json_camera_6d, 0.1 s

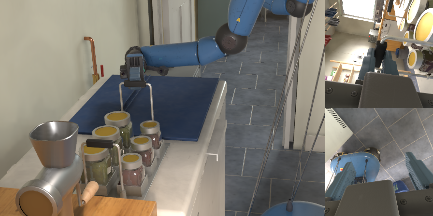R 347 -315 2185, 5 92 40, 62 -34 71, 94. L -78 -73 1407, 3 40 -92, 5 92 40, 17. Base. Camera 677, -5 -92 -40
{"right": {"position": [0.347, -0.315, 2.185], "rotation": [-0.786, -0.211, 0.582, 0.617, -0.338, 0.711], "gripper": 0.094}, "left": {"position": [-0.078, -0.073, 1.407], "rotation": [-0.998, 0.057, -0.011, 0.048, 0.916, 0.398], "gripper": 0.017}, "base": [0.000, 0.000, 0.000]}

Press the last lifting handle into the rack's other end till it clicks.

{"right": {"position": [0.347, -0.315, 2.185], "rotation": [-0.786, -0.211, 0.582, 0.617, -0.338, 0.711], "gripper": 0.094}, "left": {"position": [-0.078, -0.070, 1.409], "rotation": [-0.998, 0.058, -0.010, 0.049, 0.917, 0.397], "gripper": 0.008}, "base": [0.000, 0.000, 0.000]}
